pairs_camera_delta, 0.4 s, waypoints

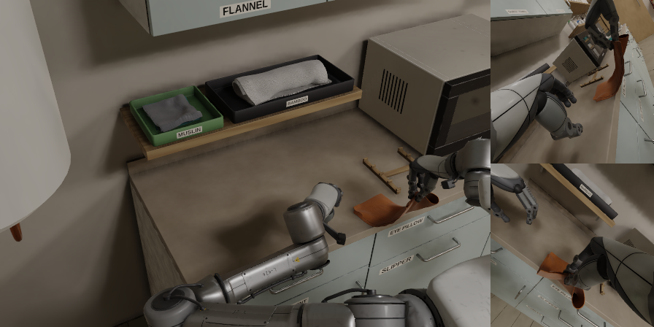R 442 80 1300, -4 73 68, -52 -60 61, 0, tips 17 42 136, 27 54 136, 7 56 137, -11 52 132. L 219 127 1308, 16 43 89, -41 85 -34, 45, tips 14 -20 134, 25 -81 135, 7 -81 135, -11 -82 131. Base. Camera 996, -1 -80 -61

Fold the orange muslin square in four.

R: position x=+1 y=-4 z=-4 rotation rx=-2.6 ry=+0.7 rz=-1.3 thumb thumb_x=+3 thumb_y=+22 thumb_z=-8 index index_x=-5 index_y=-12 index_z=-5 middle middle_x=-1 middle_y=-8 middle_z=-4 ring ring_x=+0 ring_y=+0 ring_z=+0 | L: position x=+0 y=+0 z=+0 grip=+1 thumb thumb_x=+0 thumb_y=+0 thumb_z=+0 index index_x=+0 index_y=+0 index_z=+0 middle middle_x=+0 middle_y=+0 middle_z=-1 ring ring_x=+0 ring_y=+0 ring_z=+0 | base forward=+0 left=+0 turn_left=+0.0
